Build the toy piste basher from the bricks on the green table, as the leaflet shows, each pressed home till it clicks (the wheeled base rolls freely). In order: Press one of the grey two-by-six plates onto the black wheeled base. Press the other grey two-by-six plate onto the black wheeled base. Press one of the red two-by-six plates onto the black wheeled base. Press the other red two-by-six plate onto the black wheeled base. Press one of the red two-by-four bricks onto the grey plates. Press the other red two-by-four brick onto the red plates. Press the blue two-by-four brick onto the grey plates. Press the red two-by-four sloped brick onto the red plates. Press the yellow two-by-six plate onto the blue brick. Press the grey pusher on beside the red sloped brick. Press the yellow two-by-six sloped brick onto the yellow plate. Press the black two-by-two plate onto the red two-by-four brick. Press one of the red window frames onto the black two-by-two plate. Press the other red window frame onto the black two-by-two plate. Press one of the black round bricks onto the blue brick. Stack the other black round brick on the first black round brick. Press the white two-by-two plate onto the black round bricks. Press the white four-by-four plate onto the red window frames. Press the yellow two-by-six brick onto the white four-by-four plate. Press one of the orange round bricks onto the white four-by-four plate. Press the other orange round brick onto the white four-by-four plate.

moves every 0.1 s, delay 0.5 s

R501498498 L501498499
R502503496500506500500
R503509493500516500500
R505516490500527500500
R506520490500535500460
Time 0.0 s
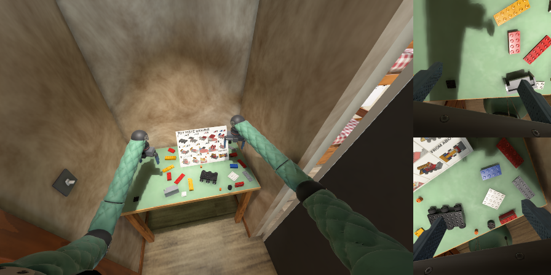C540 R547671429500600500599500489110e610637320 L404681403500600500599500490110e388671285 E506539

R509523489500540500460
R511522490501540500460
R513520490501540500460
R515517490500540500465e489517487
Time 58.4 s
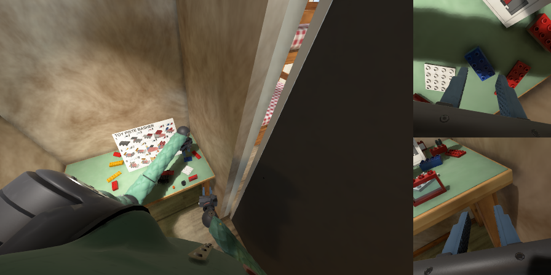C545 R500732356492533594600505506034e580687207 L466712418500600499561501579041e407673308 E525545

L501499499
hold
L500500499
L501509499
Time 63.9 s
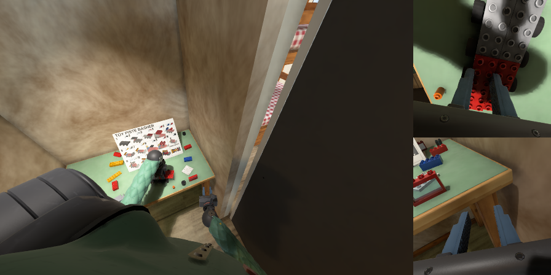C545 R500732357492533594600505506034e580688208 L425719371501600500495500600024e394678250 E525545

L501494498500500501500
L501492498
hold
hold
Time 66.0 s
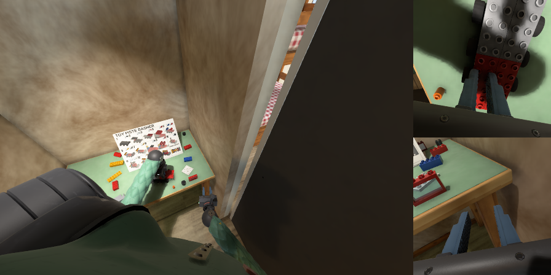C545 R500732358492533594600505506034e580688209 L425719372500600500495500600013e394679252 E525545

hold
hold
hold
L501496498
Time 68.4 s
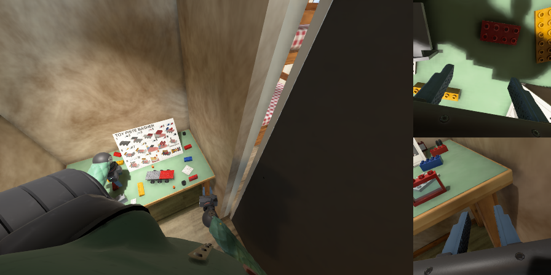C545 R501732357492533594600505506034e581688208 L353713359501600500455501589080e379668237 E525545

L501498499500500500500
L501501499
L500512499
L500522499500501500500
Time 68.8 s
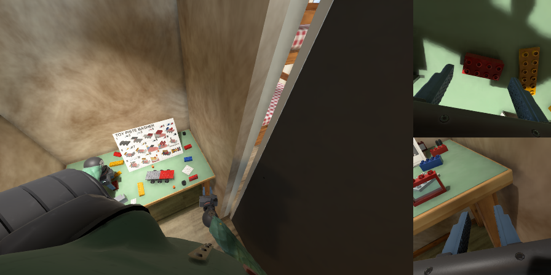C545 R501732357492533594600505506034e581687208 L344719357500600500450500587080e379668236 E525545

L500521498
L500513499
L501506499
L501501499500500500460
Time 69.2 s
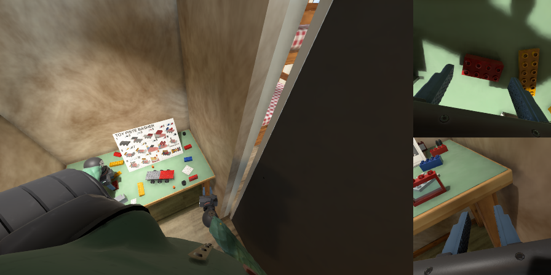C545 R501732357492533594600505506034e581688208 L344720358500600500450500587080e379668237 E525545

L501499499500500500460
L500498499500500500460
L500498499500500500460
L500498499500500500490
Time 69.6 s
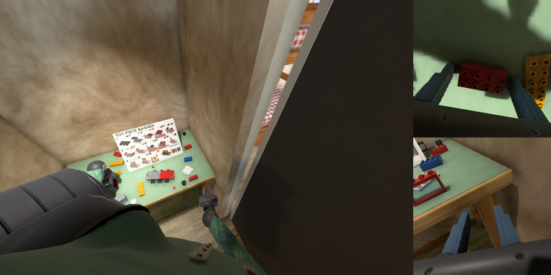C545 R501732357492533594600505506034e581688208 L344728357500600500451500587080e380669237 E525545

L501498499500500500490
L501498499500500500490
hold
hold
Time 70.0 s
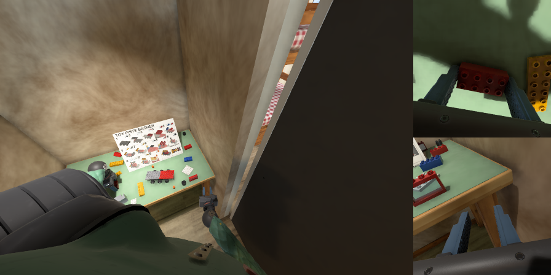C545 R501732357492533594600505506034e581688208 L344728357500600500451500587063e381670237 E525545

hold
L501496499
L506481500
L514466502501501501500e494497500
L531463506501505501500
L547469510500510500500
L559478513499512499500
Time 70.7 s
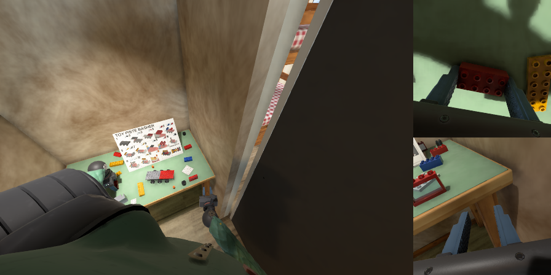C545 R501732357492533594600505506034e581688208 L344728357500600499451501587063e381669237 E525545

L561486514499511499500
L562492514500511499500e508507514
L564493514500511500500e508506515
L565493514500511500500e509507518
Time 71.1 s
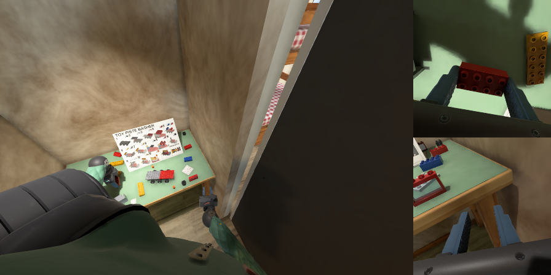C545 R501732357492533594600505506034e581688208 L356715360499600500457499590063e380669237 E525545

L564494514500511499500e511508521
L560498513500512499500e510508521
L556501512501512499500e510508521
L543509509500509500500
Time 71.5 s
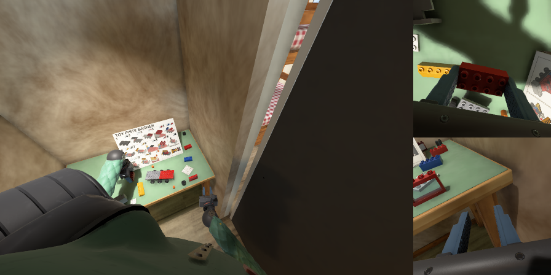C545 R501732357492533594600505506034e581688208 L381711366499600500472500596063e383672242 E525545

L528515505500506500500
L513512502
L505504500
hold
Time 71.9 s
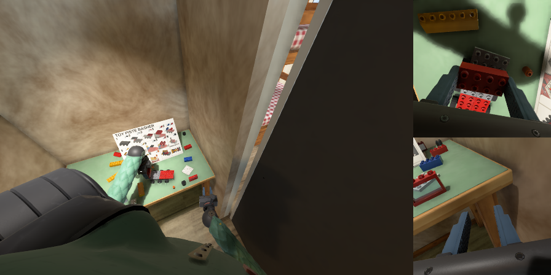C545 R500732357492533594600505506034e580688207 L406710372500600500489500599063e387675250 E525545

hold
L501500499
L501502499500500499500
L500503499
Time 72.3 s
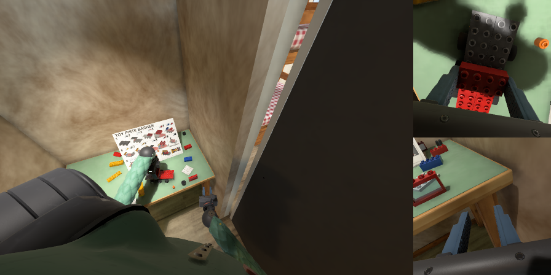C545 R500732356492533594600505506034e580688207 L414715374499600500494500600063e389676252 E525545

L499503498
L499502498
L499501498
L500500500
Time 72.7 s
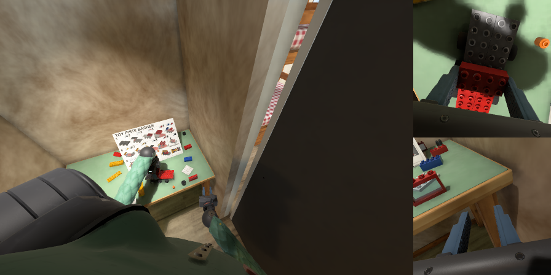C545 R500732356492533594600505506034e581688207 L414716374500600500494500600063e390676252 E525545

L501500500
L501500500
L499500500
L499505500
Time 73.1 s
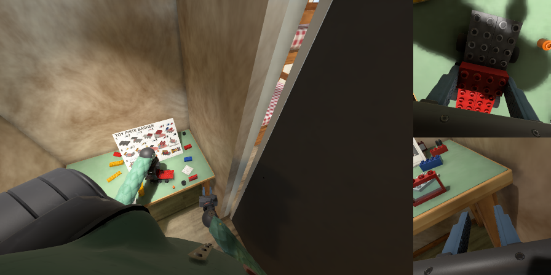C545 R500732356492533594600505506034e581688207 L413717374501600500494500600063e390676251 E525545

L500511499
L501513499
L501513499
L500512499
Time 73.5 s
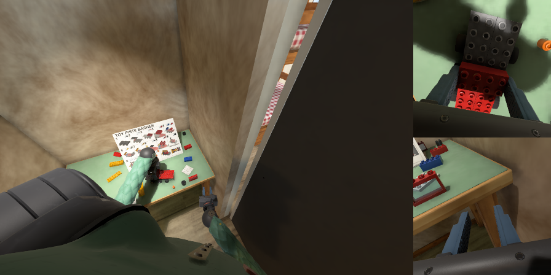C545 R500732357492533594600505506034e580688208 L413718374501600500494501600063e390676252 E525545

L500511499
L500506499
L500500499
L500499499
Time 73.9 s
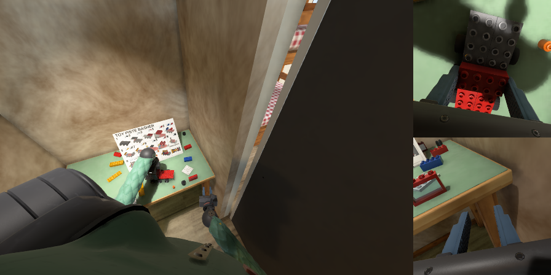C545 R500732357492533594600505506034e580688209 L413719375501600500494500600063e390677253 E525545

L500499499
hold
hold
hold
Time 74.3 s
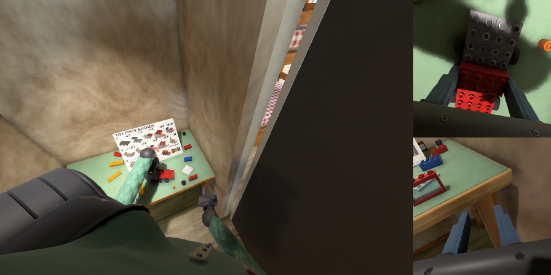C545 R500732357492533594600505506034e580688209 L413719375501600500494500600063e390677252 E525545

hold
L500499498500500500510
hold
hold
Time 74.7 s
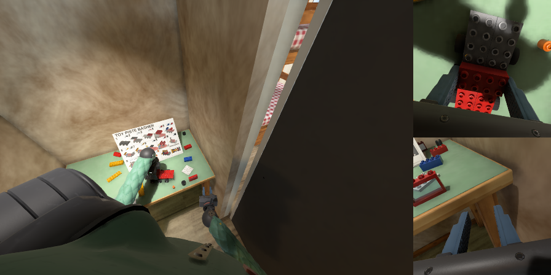C545 R500732357492533594600505506034e581688208 L413719374501600500494500600063e390677251 E525545

hold
L501496499
L501485499e495497505
L502474501
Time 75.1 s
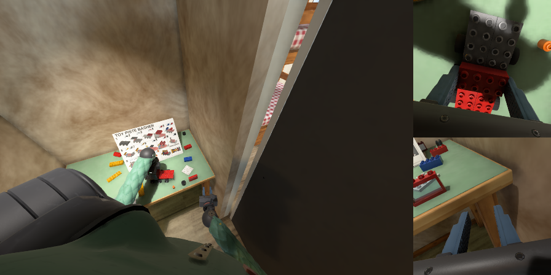C545 R500732356492533594600505506034e581688207 L413719374501600500494500600073e390677251 E525545

L510471507501503500500
L520475514502508501500
L530485522504520502500
L535496527506530503475
L537502528507535505500e477486537
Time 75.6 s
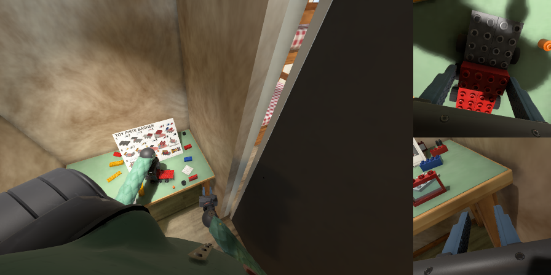C545 R500732356492533594600505506034e581688207 L413717374501600499494501600073e390676252 E525545

L538503528508537506500
L538502528508537507500
L539501529508538508500
L538498528508537510500
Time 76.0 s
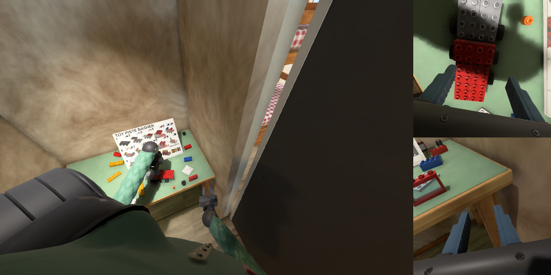C545 R500732357492533594600505506034e580688208 L423708382499600504514496599073e385674263 E525545

L538494527507537511500
L537490525505536511500
L535487524504537512500
L532485523502537512500
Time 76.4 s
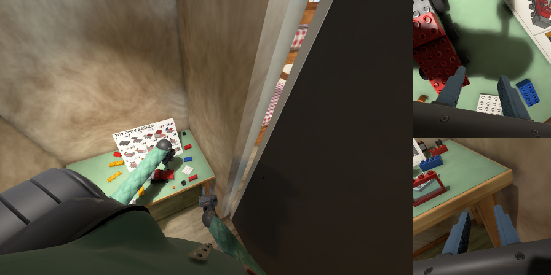C545 R500732356492533594600505506034e581688207 L438709394494599516562491578048e378668279 E525545

L529484522500537512500
L525485521497536512500
L521486520495536511500
L517488520493536510500
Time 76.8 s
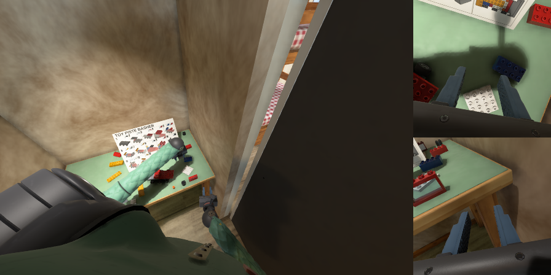C545 R500732356492533594600505506034e580688207 L454707405490595528594499535048e375661298 E525545

L513491521491537509500
L507496521489536507500
L501501523488535506500
L493510530486530502500
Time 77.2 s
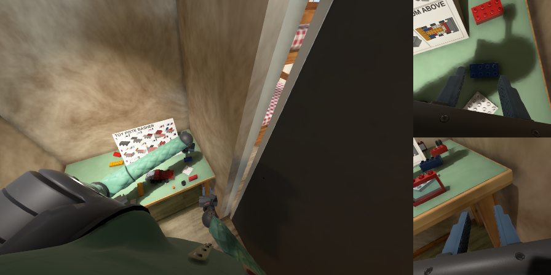C545 R500732356492533594600505506034e580687206 L465702414489594532597517483048e375652317 E525545

L487520536485523499500
L481527537486513497500
L480530531489504497500
L482530524493501497500
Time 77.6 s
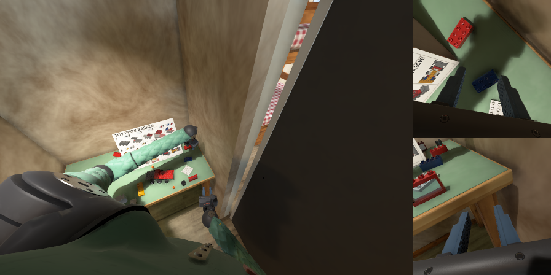C546 R500732356492533594600505506034e580687206 L469700422492596525576522439048e376645329 E525545

L488525515497500498500
L494514506
hold
L500498499
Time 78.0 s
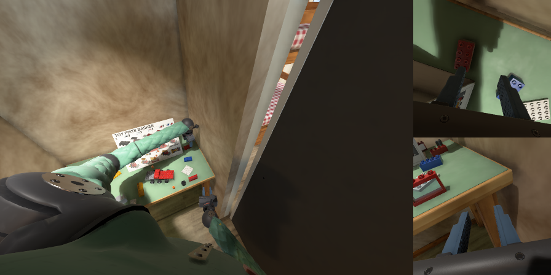C546 R500732355492533594600505506034e580687206 L463709438498600505551505414048e384640341 E525545

hold
L500501499
L501512499
L503522498500501501500
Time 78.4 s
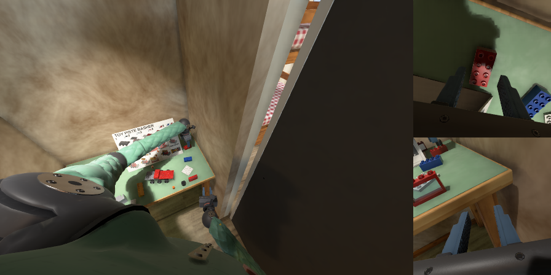C546 R500732355492533594600505506034e580687205 L459719444501600499550499414048e387641341 E525545

L503521498
L502512499
L500505499
L500501498500500500460
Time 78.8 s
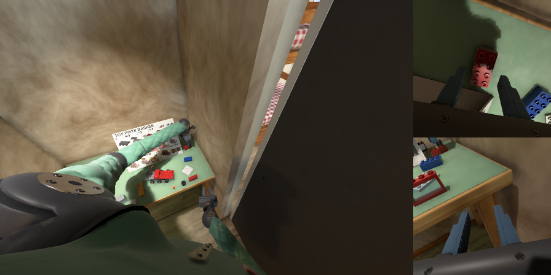C546 R500732355492533594600505506034e580687206 L459720444501600500550500414048e388642342 E525545

L500499498500500500460
L500498499500500500460
L500498499500500500490
L500498499500500500490
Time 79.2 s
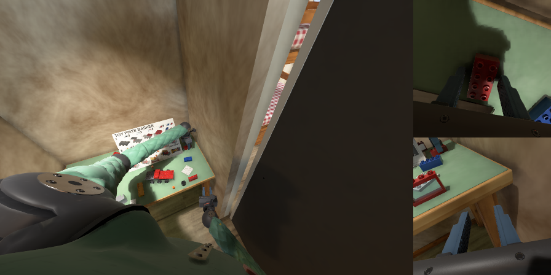C546 R500732355492533594600505506034e580687206 L459728444500600500550500413048e391644341 E525545

L501498499500500500490
hold
hold
L501496497
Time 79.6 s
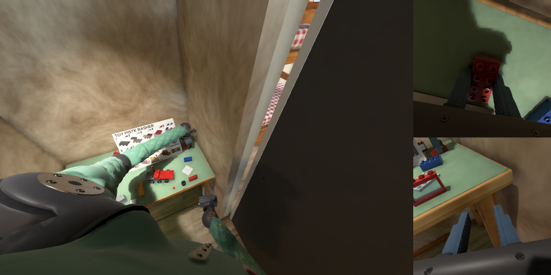C546 R500732355492533594600505506034e580687206 L459728444500600500550500413031e391644341 E525545

L506483491501501500500
L513470483501503500500
L518468466500509500500
L518474451499516500500
L501480444499519500500
L480483444499520500500
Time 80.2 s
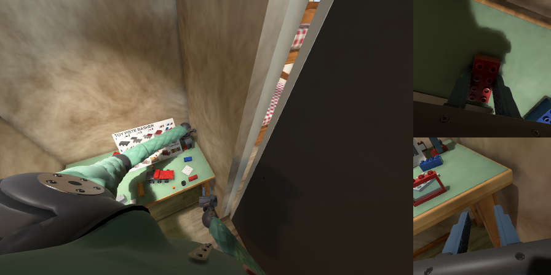C546 R500732355492533594600505506034e580687206 L460727443500600500550500413031e391644341 E525545

L459486451499517499500
L449487460499514499500
L444488467499512500500
L441489470500511500500
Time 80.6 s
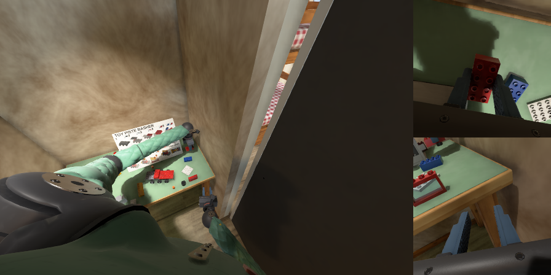C546 R500732355492533594600505506034e580687206 L465715426499600501532501405031e378640336 E525545

L441489472500510500500
L439490473500510500500
L440492474499510500500
L437493474499510500500
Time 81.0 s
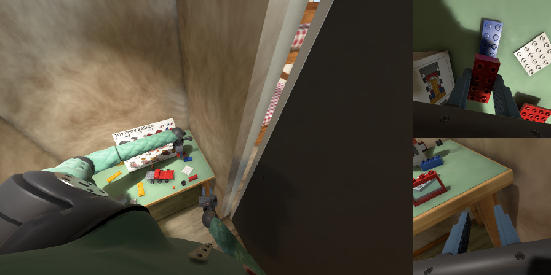C545 R500732356492533594600505506034e581687206 L449710410500600500512500401031e361630328 E525545

L439495474500510500500
L439496475500510500500
L439500473500511500500
L440503472500512500500
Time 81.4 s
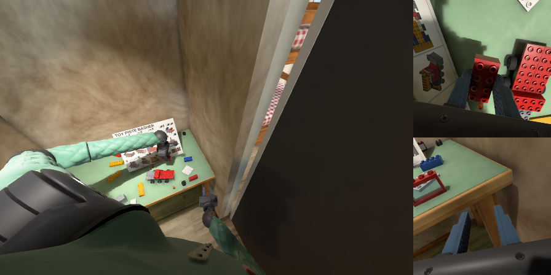C545 R501732356492533594600505506034e581687206 L421707397500600500496500400031e336601319 E525545

L441509469500513500500
L444515469499514501500
L451524468499516501500
L460529471500516500500
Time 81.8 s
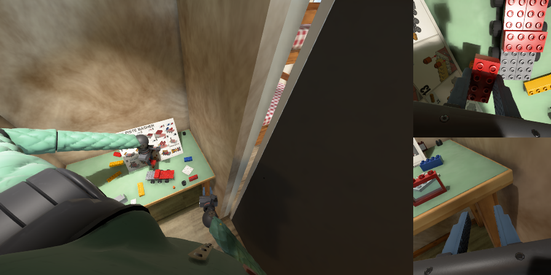C545 R501732356492533594600505506034e582687206 L400706389500600500483500401031e329577318 E525545

L471531477501512500500
L484528485500506500500
L494522491500502501500
L499513497
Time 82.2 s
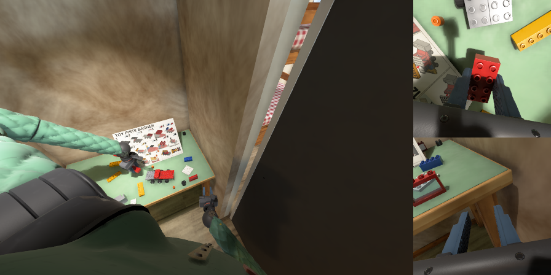C545 R501732356492533594600505506034e581687206 L374713375500600500461500408031e329552322 E525545

L501506499
L501502499
L501500499
hold
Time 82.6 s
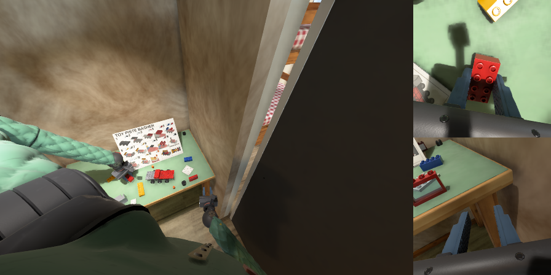C545 R501732356492533594600505506034e582687206 L365726368500600500451500413031e328560320 E525545

hold
hold
L500498498500500500513
hold
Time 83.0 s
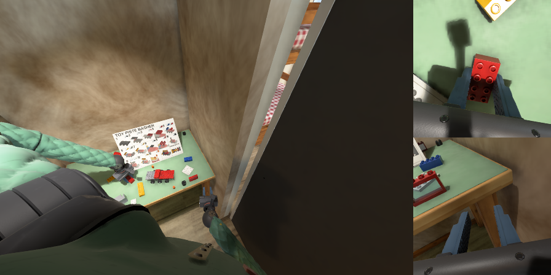C545 R501732356492533594600505506034e582687206 L365728368500600500451500413031e328563319 E525545

hold
hold
L501492499
L501482499
L501471499500498500500
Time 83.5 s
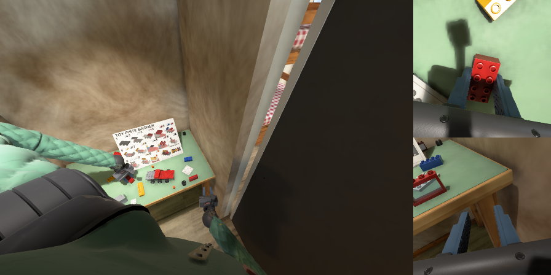C545 R501732356492533594600505506034e582687206 L365728368500600500451500413041e328563319 E525545

L500462499500495500500
L500465499500485500500
L501478498500473500500
L501491498500464500536
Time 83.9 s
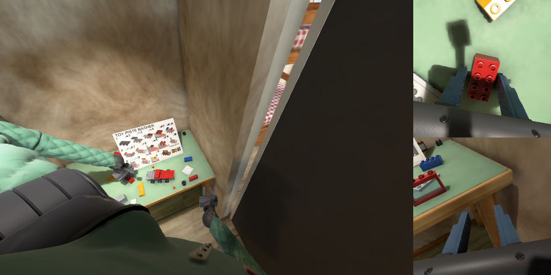C545 R501732356492533594600505506034e582687206 L365726368500600500451500413044e328562319 E525545

L500497498500461500500
L500499499500461500500
L501499499500461500500
L501499499500461500500
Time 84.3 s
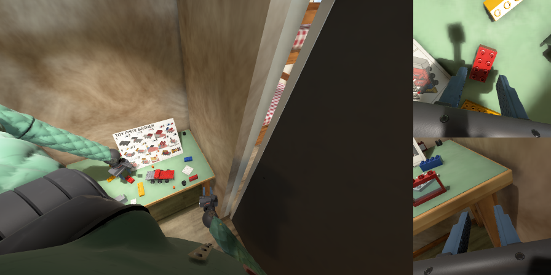C545 R501732356492533594600505506034e581687206 L365713368500600500470500405044e331544325 E525545

L501500498500461500500
L501501498500461500500
L501502498500463500500
L500507499500469501500
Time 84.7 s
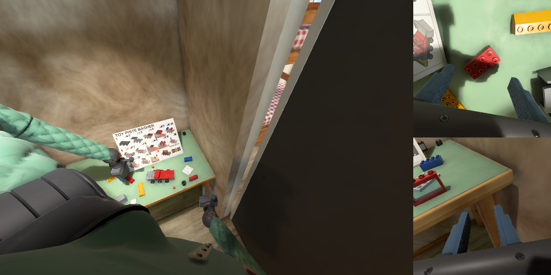C545 R501732356492533594600505506034e582687206 L365713368500600500526500403080e331544324 E525545

L500514499500477501500
L500514498500486500500
L501507498501494500500
hold
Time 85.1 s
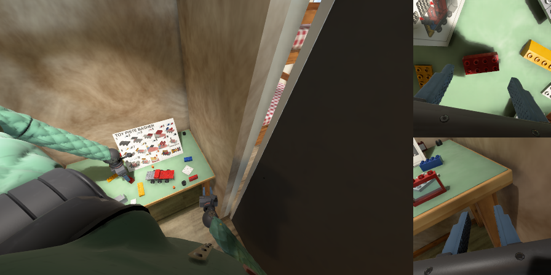C545 R501732356492533594600505506034e582687206 L365714368500600500573499432080e330546323 E525545

hold
hold
hold
L500511499
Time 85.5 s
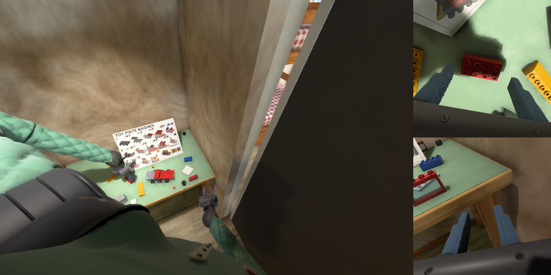C545 R501732356492533594600505506034e582687206 L365719368500600499587499450080e329551321 E525545

L499523500
L500523499
L500513500
L501504499
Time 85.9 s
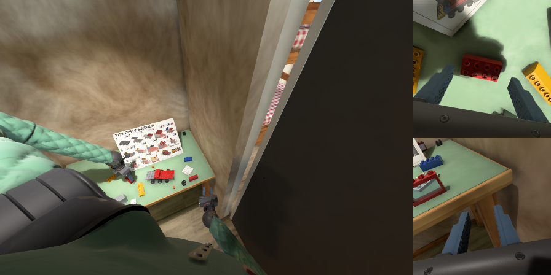C545 R501732356492533594600505506034e582687206 L365719368500600500587500451080e329552321 E525545

L501500499500500500460
L501498499500500500460
L501499499500500500460
L501499499500500500460
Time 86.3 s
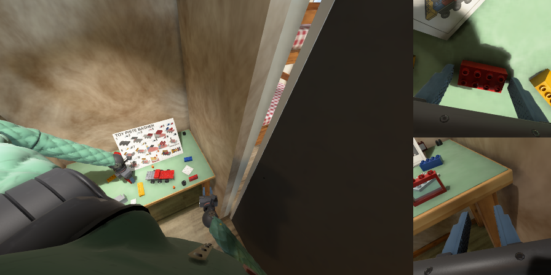C545 R501732356492533594600505506034e582687206 L365727369500600500587500451080e328562319 E525545

L500499499500500500490
L500499499500500500490
L500499499500500500490
hold
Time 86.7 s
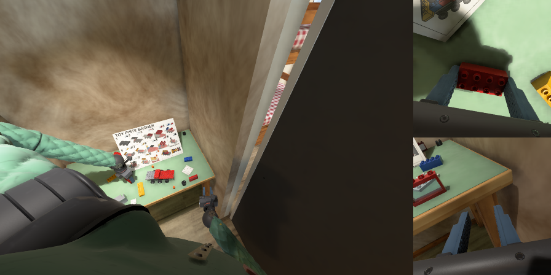C545 R501732356492533594600505506034e582687206 L365728369500600500587500451062e328563319 E525545

L501496498
L505481499500501500500
L512464500501504500500
L530456502500513500500
L547460502500523500500
L558470503500529500500
L563479504500531500500
